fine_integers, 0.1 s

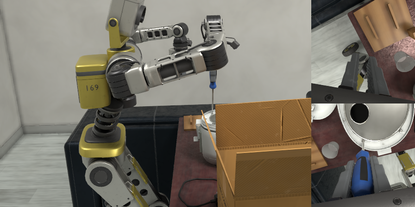R 382 41 322, -3 2 -100, -18 -98 -1, 24. L 291 391 243, -1 0 -100, 69 -73 0, 15. Base. Camera 128 -1618 817, 1 94 -33, 100 -4 -7
38167,4103,32241,-31137,2839,447,2393,29061,39067,24281,-29173,-11625,112,1451,0,0,0

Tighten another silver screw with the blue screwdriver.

38145,4195,32257,-30809,-4916,264,0,29031,39051,24291,-29170,-11627,111,1451,-2,0,-1
